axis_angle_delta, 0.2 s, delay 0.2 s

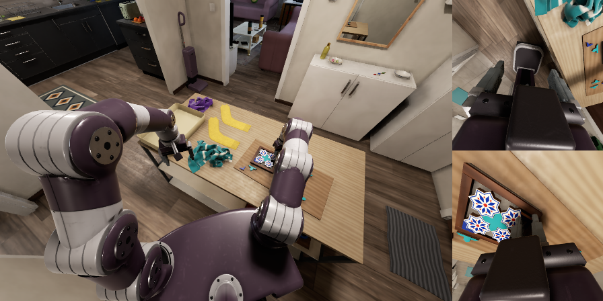R 461 -519 59, -1 0 -100, -6 -100 0, 20. L 409 62 333, 0 0 -100, 0 -100 0, 94. Base. Camera 13 -24 876, 57 -17 -81, -29 -96 0

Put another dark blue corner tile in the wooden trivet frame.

right position: 0.0 0.0 -0.6; gripper: 1.6
left position: 0.0 0.0 0.0; rotation: -0.72 -0.70 0.03 0.1
base: 0.0 0.0 0.0
